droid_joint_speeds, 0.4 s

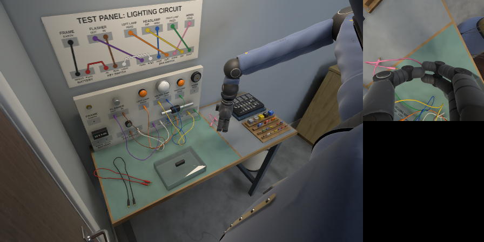R joints 109 62 -135 117 -62 -4 9, 601 -448 116, 0 0 -100, -66 75 0, 0, tips 0 -9 157, 15 5 159, -15 5 159. Torso joints 868. Base. Camera 110 247 912, 57 -47 -68, -62 -79 3

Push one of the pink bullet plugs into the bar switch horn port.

[-0.30, -0.16, -0.03, 0.16, 0.22, -0.31, 0.25, 1.00, 0.000, 0.000, 0.000, 0.000, 0.000, 0.000, 0.000, 0.000, 0.000, -0.005, 0.000, 0.000, 0.000]
